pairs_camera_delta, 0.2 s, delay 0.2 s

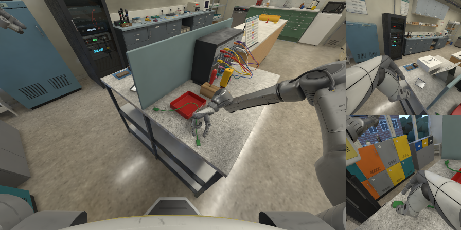R 135 98 594, -9 99 -5, -99 -9 8, 20, tips 14 25 134, 17 76 135, 7 47 80, -11 43 71. L -423 -243 311, 53 24 81, 57 61 -55, 17, tips 15 -27 134, 16 -74 136, 7 -47 80, -11 -43 71. Base. Head 0 48. Camera 1412, 0 -67 -74

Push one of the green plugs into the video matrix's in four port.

R: position x=-3 y=+31 z=+8 rotation rx=+0.0 ry=+0.1 rz=+0.6 grip=-1 thumb thumb_x=+0 thumb_y=+0 thumb_z=+0 index index_x=+0 index_y=+0 index_z=+0 middle middle_x=+0 middle_y=+0 middle_z=+0 ring ring_x=+0 ring_y=+1 ring_z=+0 | L: position x=+0 y=+0 z=+1 rotation rx=+0.0 ry=-0.1 rz=+0.0 grip=+1 thumb thumb_x=+0 thumb_y=+1 thumb_z=+0 index index_x=+0 index_y=+0 index_z=+0 middle middle_x=+0 middle_y=+0 middle_z=+0 ring ring_x=+0 ring_y=+0 ring_z=+0 | base forward=+0 left=+0 turn_left=+0.0 | head pan=+0.0 tilt=-0.2
